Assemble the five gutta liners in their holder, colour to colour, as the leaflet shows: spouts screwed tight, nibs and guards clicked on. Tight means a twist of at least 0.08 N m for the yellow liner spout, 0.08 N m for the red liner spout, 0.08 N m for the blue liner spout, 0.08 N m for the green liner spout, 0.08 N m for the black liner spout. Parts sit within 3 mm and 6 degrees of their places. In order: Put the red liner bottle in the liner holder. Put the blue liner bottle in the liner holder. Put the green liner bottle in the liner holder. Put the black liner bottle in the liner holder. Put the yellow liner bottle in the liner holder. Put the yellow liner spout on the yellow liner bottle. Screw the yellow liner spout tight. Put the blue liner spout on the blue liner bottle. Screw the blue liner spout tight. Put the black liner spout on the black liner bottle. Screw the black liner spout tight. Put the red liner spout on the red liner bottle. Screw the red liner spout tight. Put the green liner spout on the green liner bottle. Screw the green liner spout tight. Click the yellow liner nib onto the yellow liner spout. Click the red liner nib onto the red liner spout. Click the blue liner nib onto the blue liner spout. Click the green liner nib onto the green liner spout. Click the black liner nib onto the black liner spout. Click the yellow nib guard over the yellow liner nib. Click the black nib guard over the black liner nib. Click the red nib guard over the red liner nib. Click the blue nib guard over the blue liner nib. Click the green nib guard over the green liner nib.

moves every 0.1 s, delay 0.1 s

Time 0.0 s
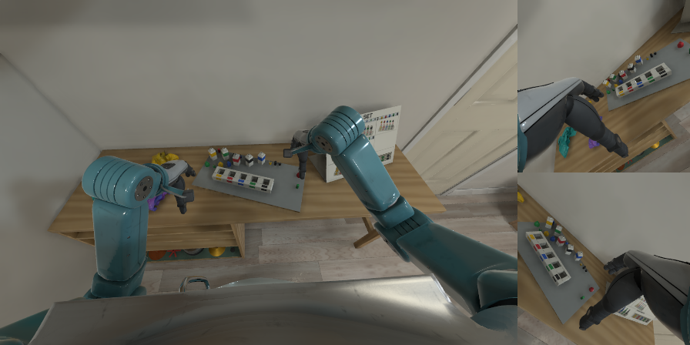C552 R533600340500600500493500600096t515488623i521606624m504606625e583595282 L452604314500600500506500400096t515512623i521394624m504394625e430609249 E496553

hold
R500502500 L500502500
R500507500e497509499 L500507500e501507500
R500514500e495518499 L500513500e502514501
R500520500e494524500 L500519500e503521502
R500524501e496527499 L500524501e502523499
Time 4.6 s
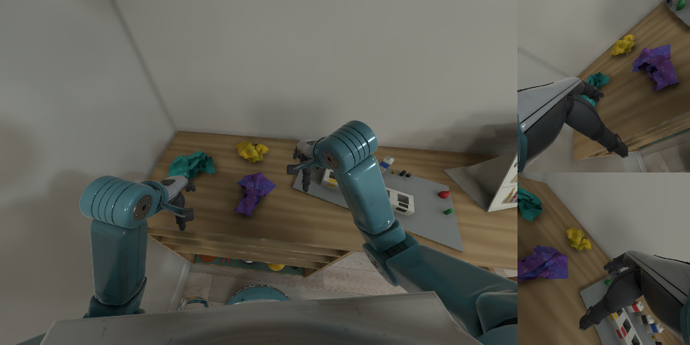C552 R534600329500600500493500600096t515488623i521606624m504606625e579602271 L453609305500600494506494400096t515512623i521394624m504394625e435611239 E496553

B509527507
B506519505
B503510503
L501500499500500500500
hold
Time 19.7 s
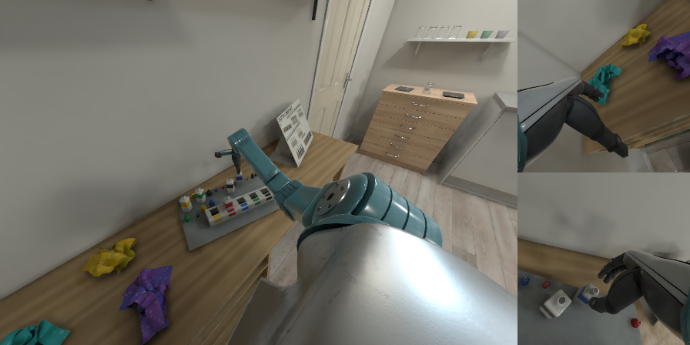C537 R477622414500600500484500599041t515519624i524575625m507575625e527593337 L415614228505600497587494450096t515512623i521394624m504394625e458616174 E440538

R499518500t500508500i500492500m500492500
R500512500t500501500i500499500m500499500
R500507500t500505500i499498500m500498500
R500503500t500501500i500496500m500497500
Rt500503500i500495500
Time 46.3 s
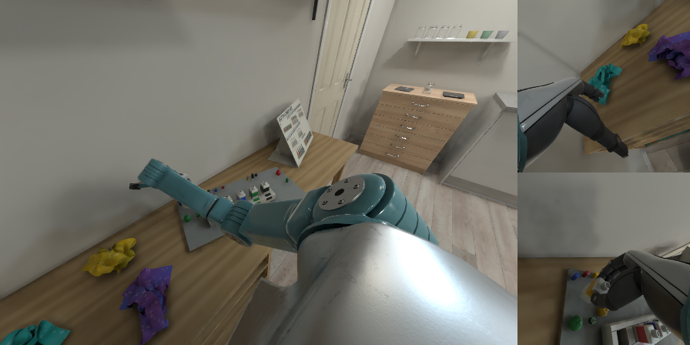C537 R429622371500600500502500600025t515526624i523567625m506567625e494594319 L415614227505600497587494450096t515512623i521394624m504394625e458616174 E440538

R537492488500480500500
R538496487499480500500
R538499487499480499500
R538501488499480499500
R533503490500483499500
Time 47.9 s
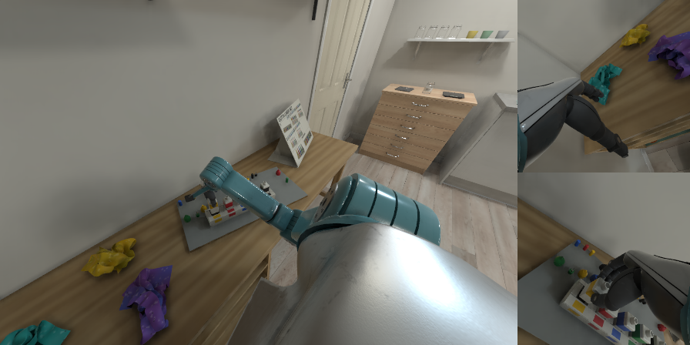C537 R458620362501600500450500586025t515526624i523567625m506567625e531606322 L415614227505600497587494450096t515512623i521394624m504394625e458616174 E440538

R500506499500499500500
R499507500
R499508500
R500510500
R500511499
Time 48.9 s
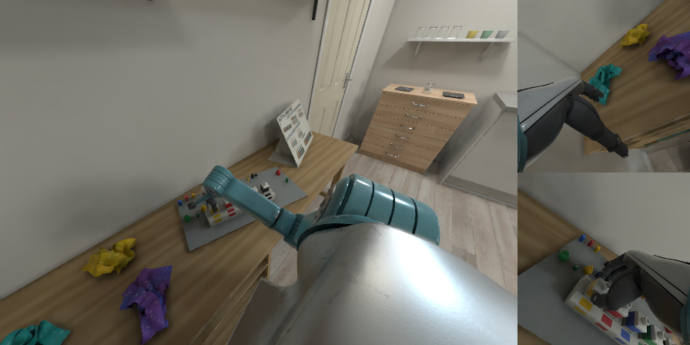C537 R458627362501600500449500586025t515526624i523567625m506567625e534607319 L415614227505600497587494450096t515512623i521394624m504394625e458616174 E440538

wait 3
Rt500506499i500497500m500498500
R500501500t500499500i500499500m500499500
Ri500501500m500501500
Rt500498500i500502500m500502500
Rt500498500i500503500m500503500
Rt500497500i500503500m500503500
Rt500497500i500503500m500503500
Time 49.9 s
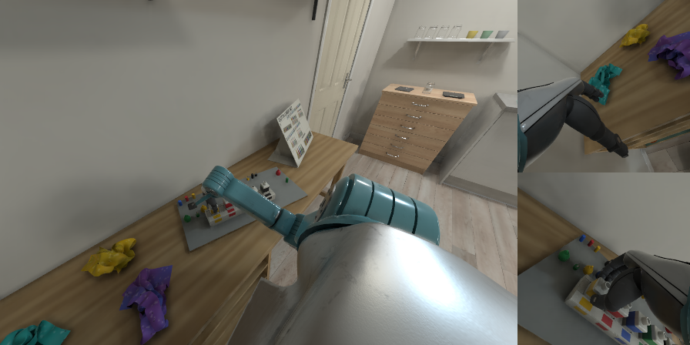C537 R458627362501600500449500586031t515524624i523570625m506570625e534608319 L415614227505600497587494450096t515512623i521394624m504394625e458616174 E440538

R500499500t500497500m500503500
R500492500i500502500
R499484501i500502500m500502500
R497478502500498500500t500499500
R494476504500496499500t500502500i500499500m500498500
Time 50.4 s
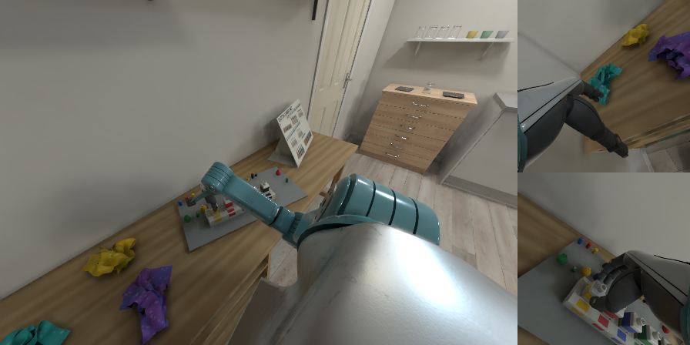C537 R458623362501600500448500586037t515521624i523573625m506573625e533607320 L415614227505600497587494450096t515512623i521394624m504394625e458616174 E440538

R492480505500486500500t500504500m500498500
R491486506500474500500t500501500m500499500
R491491507500468500500t500503500i500499500m500499500
R489494508500466500500t500499500
R487498508500466501500
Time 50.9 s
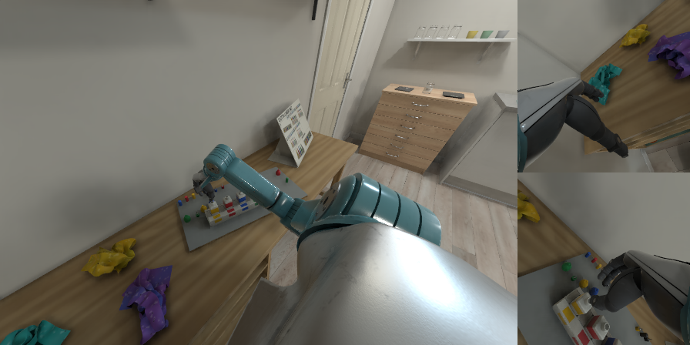C537 R453615365501600501420501561033t515523624i523572625m506572625e532601328 L415614227505600497587494450096t515512623i521394624m504394625e458616174 E440538

R487500508499466501500
R488503508499467500500
R489506508500467500500
R490510507500468501500
R492513506500471501500
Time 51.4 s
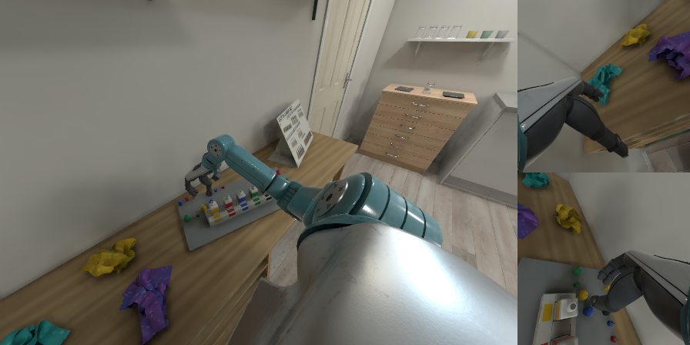C537 R447616369501600501400501504034t515522624i523571625m506571625e529593337 L415614227505600497587494450096t515512623i521394624m504394625e458616174 E440538

R494520504500482501500
R495526503500493500500
R497526502
R498520501
R500512500
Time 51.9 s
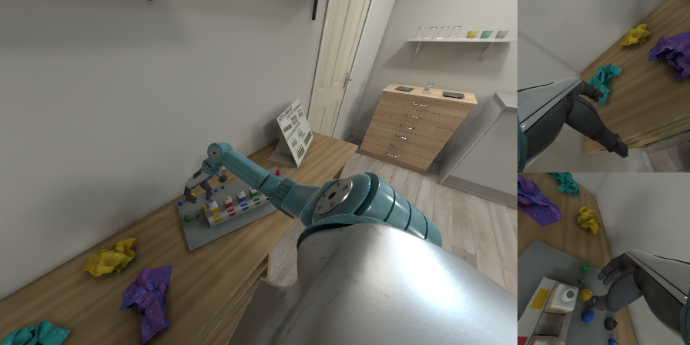C537 R444627370500600500402500482034t515522624i523571625m506571625e524591338 L415614227505600497587494450096t515512623i521394624m504394625e458616174 E440538

R500505500
hold
hold
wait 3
R501507500
R502514500
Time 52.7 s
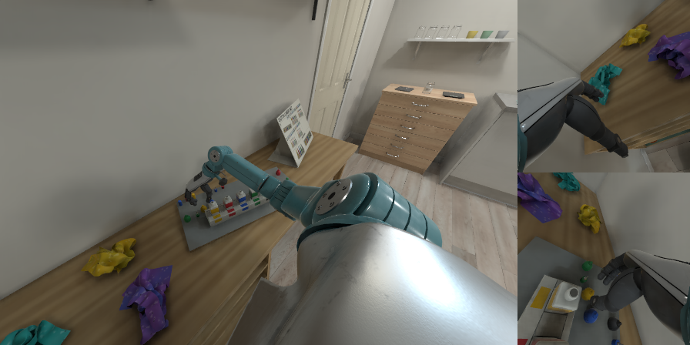C537 R444629370500600500402500483034t515522624i523571625m506571625e524592337 L415614227505600497587494450096t515512623i521394624m504394625e458616174 E440538

R501520499
R500521499
R500518499
R500513500
R500509501
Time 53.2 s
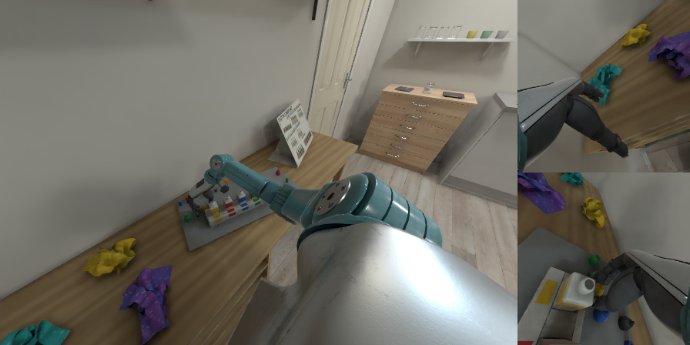C537 R444638370500600500402500483034t515522624i523571625m506571625e524594335 L415614227505600497587494450096t515512623i521394624m504394625e458616174 E440538

R500507501
R500504500
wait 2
R501501500t500504500i500496500m500496500
R501499500
Rt500504500m500495500
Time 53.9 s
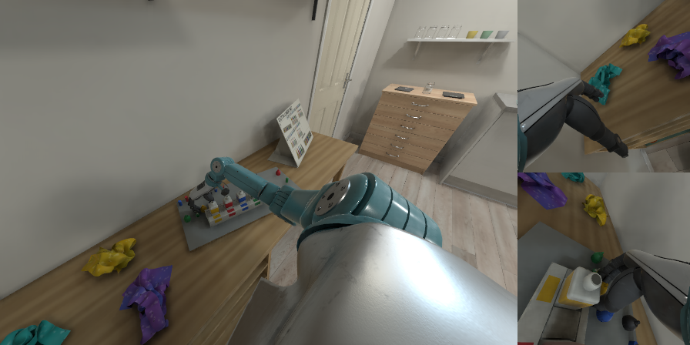C537 R444641370500600500402500483033t515522624i524571625m506570625e524595335 L415614228505600497587494450096t515512623i521394624m504394625e458616174 E440538

R500499500t500504500i500495500m500495500
Ri500496500
Rt500504500i500496500m500497500
Rt500504500
Rt500505499m500497499
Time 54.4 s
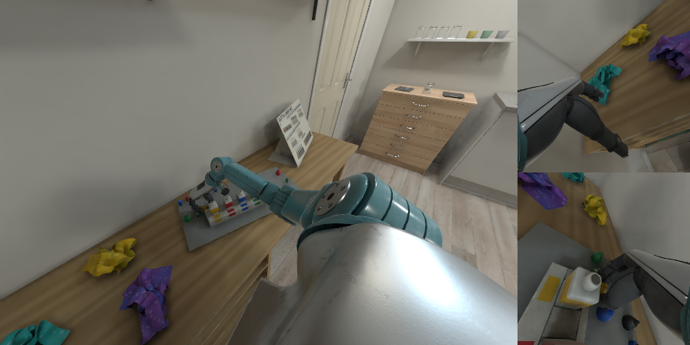C537 R445640370500600500402500483021t515528624i524564625m506564625e524595335 L415614227505600497587494450096t515512623i521394624m504394625e458616174 E440538

Rt501512497i499495499m500494498
R500496500t501517494i499492497m500492496
R500488500t501515495
R500478500500497500500t501516495i499491497m500491496
R501471500500492500500m500491497
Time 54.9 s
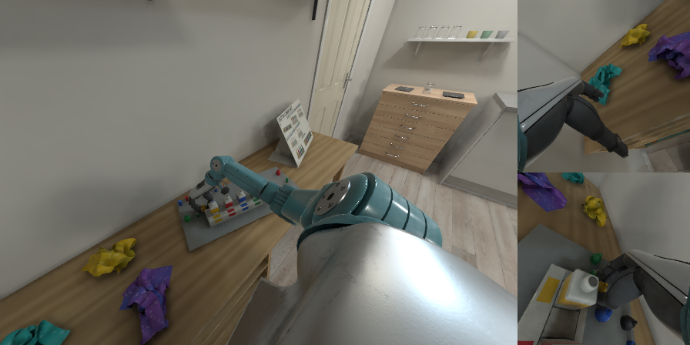C537 R445638370500600500402500483017t516530624i524563625m506563625e524594335 L415614227505600497587494450096t515512623i521394624m504394625e458616174 E440538

R502468499500485500500
R505468497500479500500
R509470494500475500500
R514474491499473500500
R520479488499473500500
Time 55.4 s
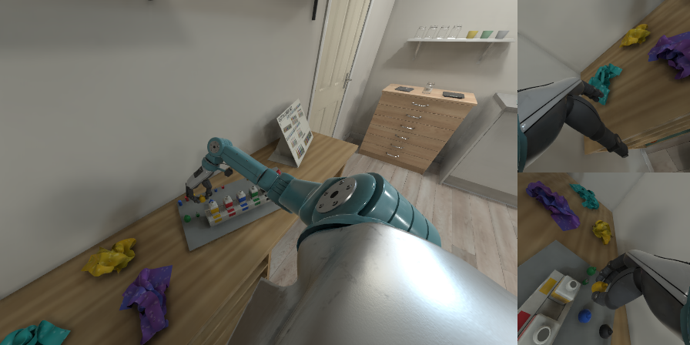C537 R447623369500600501411500455017t516530624i524563625m507563625e522587341 L415614227505600497587494450096t515512623i521394624m504394625e458616174 E440538

R523484486499473500500
R522492486500477499500t501515496i499493498
R517500489500484499500
R511504493499490499500m499492497
R505503497t501514496
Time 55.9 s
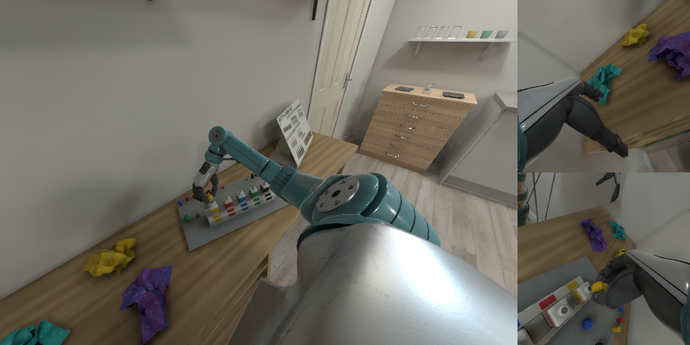C537 R457616363500600501437501423017t516530624i524562625m507563625e525584344 L415614227505600497587494450096t515512623i521394624m504394625e458616174 E440538

R501501499500499500500
Rt501513496
R500500500500500500500m500493497
Ri499494499m500493498
hold
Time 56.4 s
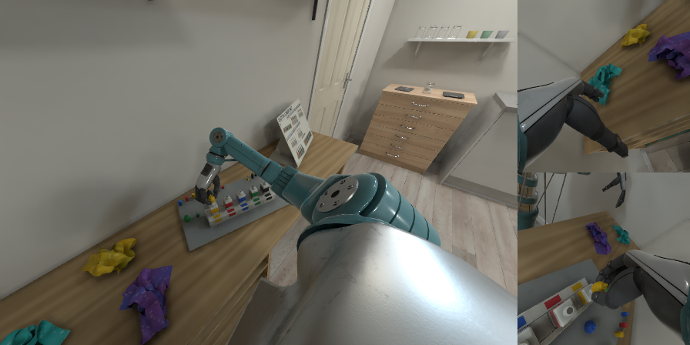C537 R458617362500600501440500420017t516530624i524562625m506562625e525584344 L415614227505600497587494450096t515512623i521394624m504394625e458616174 E440538

hold
R500504500t500511497m500493497
R501508500t500509498i499495499m500494498
R501510500t500508498m500495498
R500508501t500508498i499496498
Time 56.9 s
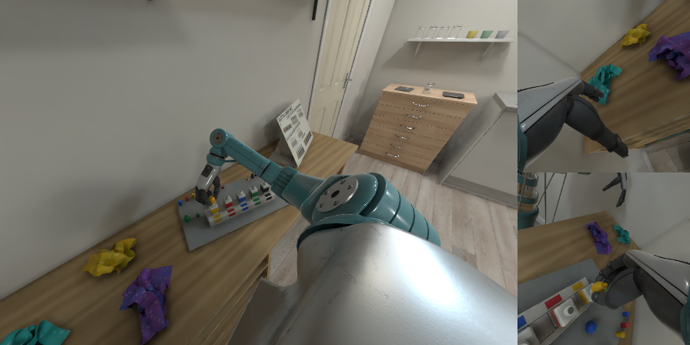C537 R458618362500600500440500420018t516530624i524563626m506563625e525584343 L415614227505600497587494450096t515512623i521394624m504394625e458616174 E440538

R500505500500502500500t500507498m500496498
R500503500500507500500t500506499i499498499m500497499
R501503500500526500500t500509498i499497500m500496499
R501502500500545499500t501513497i499495499m500494498e535522485
R501502499500555500500t501515496i499494498
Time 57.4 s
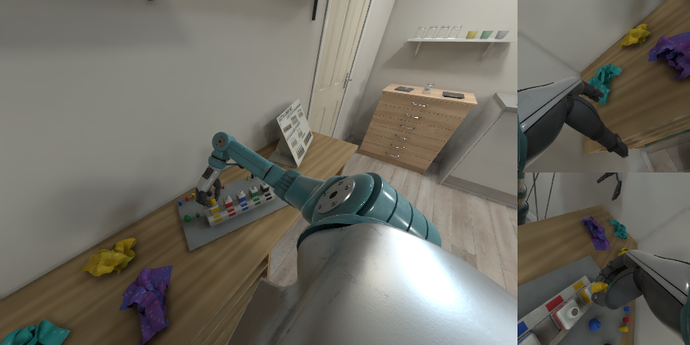C537 R458620362500600501428500431019t515529624i524562625m506562625e529587342 L415614228505600497587494450096t515512623i521394624m504394625e458616174 E440538

R501503499500558500500t501513496
R501503499500558500500t501511497i499495499e522523474
R500502499500558501500i499496499m500494498
R500502499500559501500i499495499
R500503499500559500500e481525472
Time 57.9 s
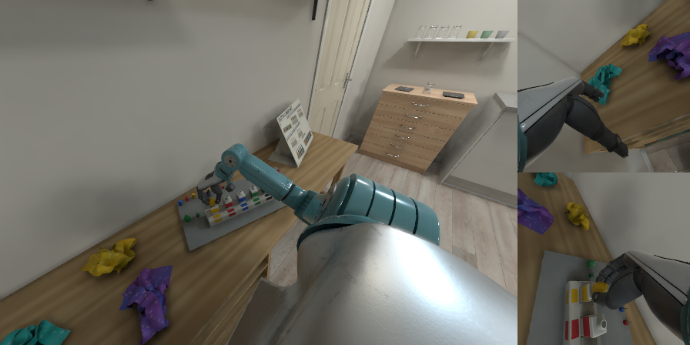C537 R458620362501600501403501523018t515529624i524562625m506563625e542599331 L415614228505600497587494450096t515512623i521394624m504394625e458616174 E440538

R500503499500558500500
R500502499500558500500t502510498
R500502499500559500500i499496499
R499502498500556500500m500495498
R499502498500543499500t501509498
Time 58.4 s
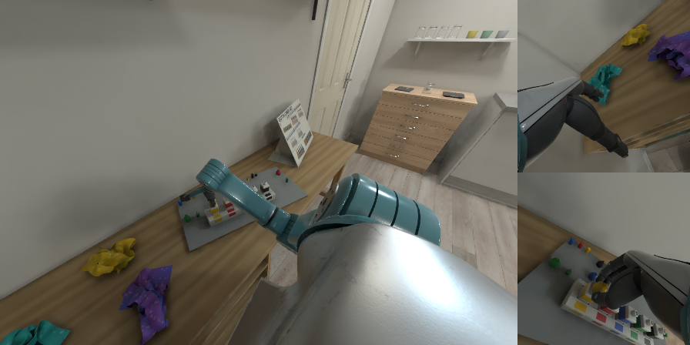C537 R458620362500600500471500596018t515529624i524562625m506563625e526608318 L415613227505600497587494450096t515512623i521394624m504394625e458616174 E440538

R499502498500528499500
R500502499500514499500t501508498
hold
hold
Rt501506498i500497499m500497499
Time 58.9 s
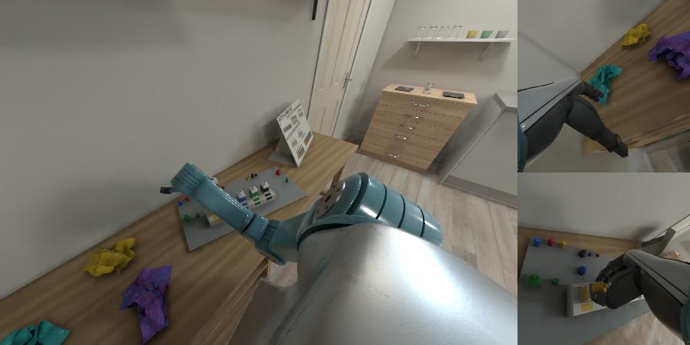C537 R458620361500600500515500599018t515529624i523563625m507563625e514607314 L415613227505600497587494450096t515512623i521394624m504394625e458616174 E440538

R500501500500498500500t500502500i500499500m500499500
R500500500500496500500t500499500i500501500m500501500
R501499500500491500500t500499500i500502500m500501500
R501499500499473500500t500498500i500502500m500502500
R501500500499455500500t500498500i500503500m500503500e541499514
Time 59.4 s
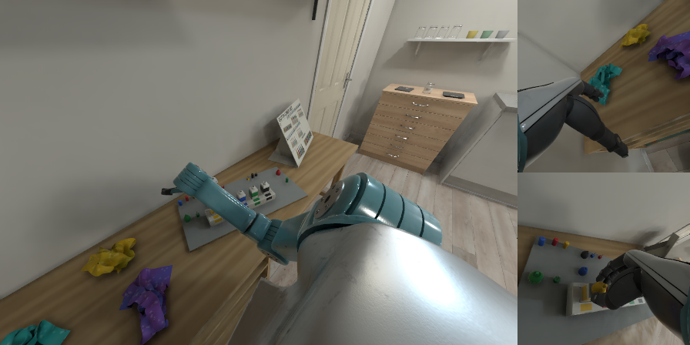C537 R458620361500600500504500600022t515527624i524564625m507564625e515608314 L415613227505600497587494450096t515512623i521394624m504394625e458616174 E440538

R501500500500445500500t500496500i500505500m500506500
R501499500500443500500
R501499500500443501500t500498500m500503500
R500499501499443501500
R500499501499443501500
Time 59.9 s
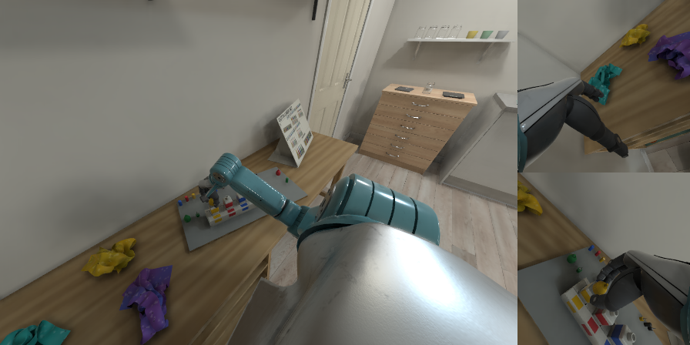C537 R459620361501600500420501560031t515524624i524569625m507570625e537605324 L415614227505600497587494450096t515512623i521394624m504394625e458616174 E440538

R500499501499444501500e509476527
R500499502499444501500
R500498502500443501500
R500498502500443501500e471478522
R500499501499443500500
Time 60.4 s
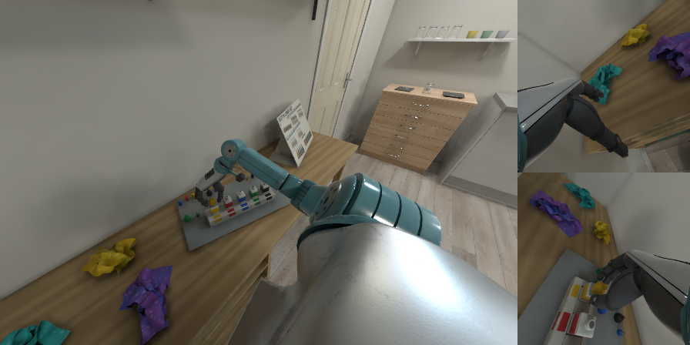C537 R459620362501600501407501463031t515524624i524570625m507570625e539592338 L415614227505600497587494450096t515512623i521394624m504394625e458616174 E440538

R499499500499443500500
R499498501500447500500t500504500i500497500m500497500e458471515
R499499500500467500500t500509500i500491500m500492500
R500500501500488500500t500504500i500496500m500497500e493488506
Rt500507498i499497499m500497499
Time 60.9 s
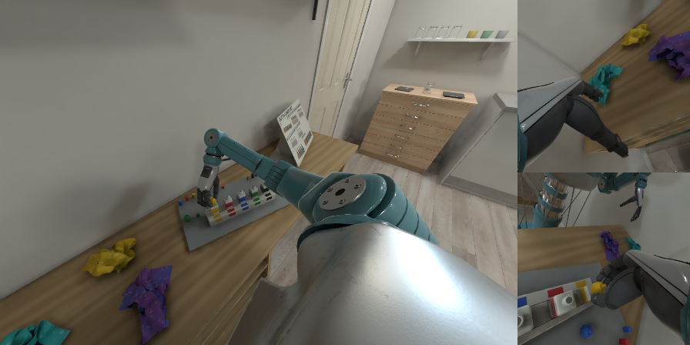C537 R458619362500600500462500408022t515528625i524565626m507565625e520580345 L415613227505600497587494450096t515512623i521394624m504394625e458616174 E440538

R501500501501502500500t501512496i499496498m500496498
R500500500500505500500t501519494i499492497m499492497e507499501
R500500500500510500500t501516495
R500500500500525500500
R501501500500542500500m500492497
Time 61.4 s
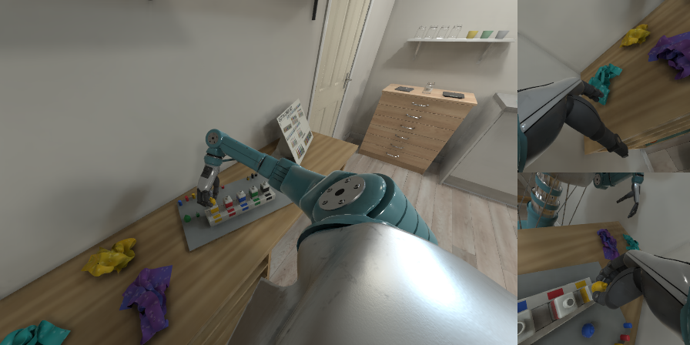C537 R458619362500600500452500412018t515531623i524564625m506565625e523579346 L415614227505600497587494450096t515512623i521394624m504394625e458616174 E440538

R501500500500552500500
R501500499500554501500t503515496
R500500499500554501500
R500500499500554501500e531508488
R500500499500554501500
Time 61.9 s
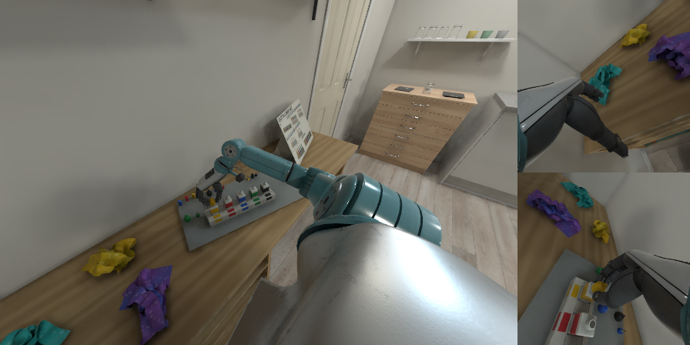C537 R459620362501600500401501485018t515531624i524564625m506565625e545584343 L415614227505600497587494450096t515512623i521394624m504394625e458616174 E440538

R500500499500554501500e505519484
R499500499500554500500
R499500500500554500500
R499500500501554500500
R499500500501554500500
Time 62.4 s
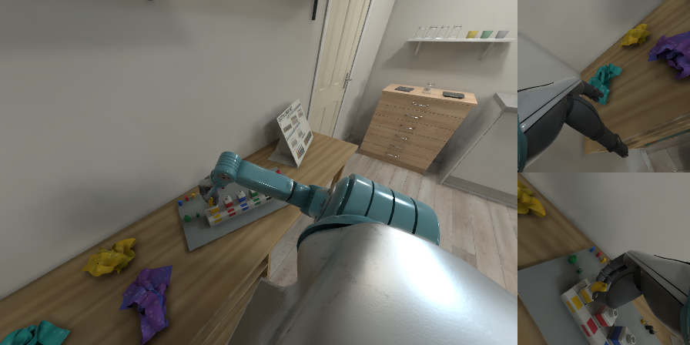C537 R459620362500600499431501572018t515531624i524564625m506565625e546593335 L415614227505600497587494450096t515512623i521394624m504394625e458616174 E440538

R499500500500555499500
R499500499500552499500e445516478
R499500498500538499500
R496497499501522500500e465512476
R497498501501513500500e458520451
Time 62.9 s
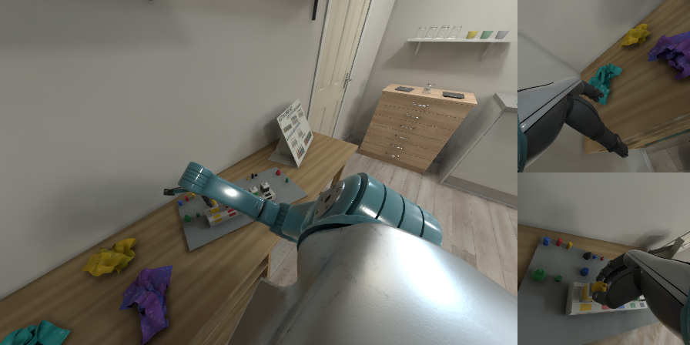C537 R458620362499600500506500600018t515531624i524564625m506565625e523603325 L415614227505600497587494450096t515512623i521394624m504394625e458616174 E440538

R501502499500508498500e465518451
hold
R502502499500501499500
hold
hold
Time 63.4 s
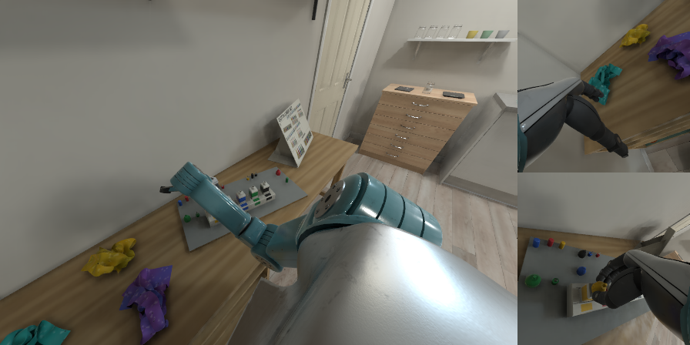C537 R458620361500600500516500599018t515531624i524564625m506565625e511608310 L415614227505600497587494450096t515512623i521394624m504394625e458616174 E440538

hold
hold
R500500500500499499500t502511497i499495499m500494498
R500500500500498499500t501503499i500498499m500498499
R500500500500496500500t500499500i500501500m500501500
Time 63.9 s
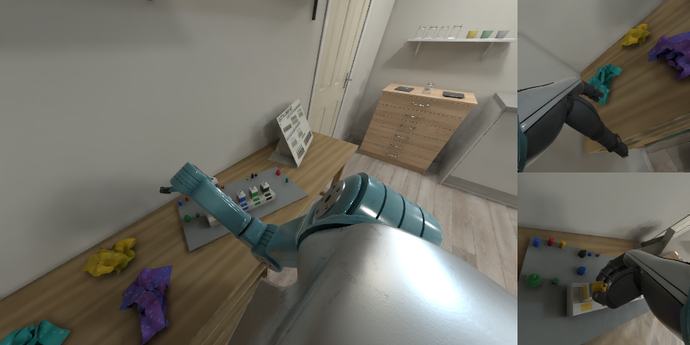C537 R458620361501600500515500599018t515531624i524564625m506565625e512608310 L415614227505600497587494450096t515512623i521394624m504394625e458616174 E440538

R500500500500490501500t500499500i500501500m500502500
R500500500500473500500t500499500i500502500m500502500
R501500500500455500500t500498500i500503500m500502500
R502500501500446500500t500497500i500504500m500503500
R501500501499444500500t500496500i500503500
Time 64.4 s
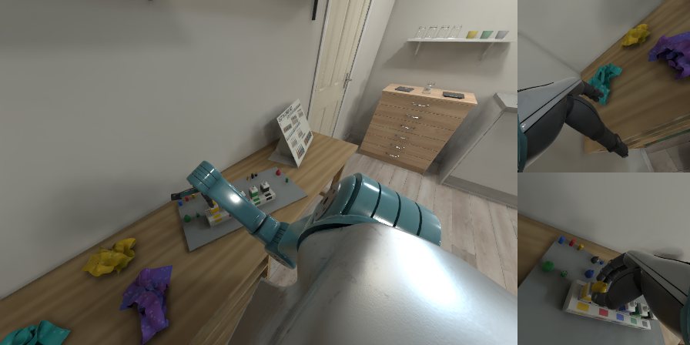C537 R458620361501600500468500595024t515528624i524567625m506567625e521610313 L415614227505600497587494450096t515512623i521394624m504394625e458616174 E440538

R500500500499443500500i500501500
R501499500499443501500t500497500
R501499501499443501500
R500499502499443501500i499501500e510477530
R500499502499443501500
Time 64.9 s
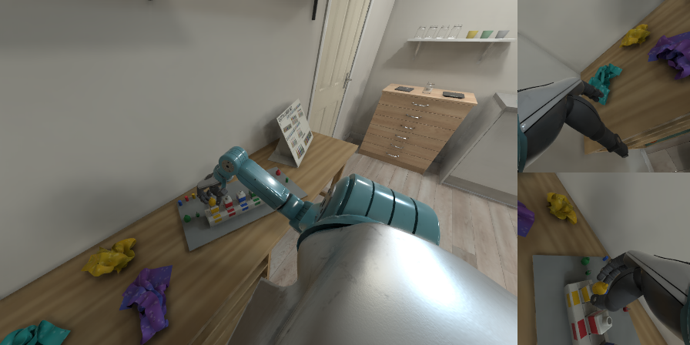C537 R459620361502600500403501523030t515524624i524569625m506570625e538603326 L415614227505600497587494450096t515512623i521394624m504394625e458616174 E440538

R500500501499443501500
R500499501500444501500e474475525
R499499501500444501500
R499499500500443500500e460469521
R499499501500447500500t500502500m500498500e464463522
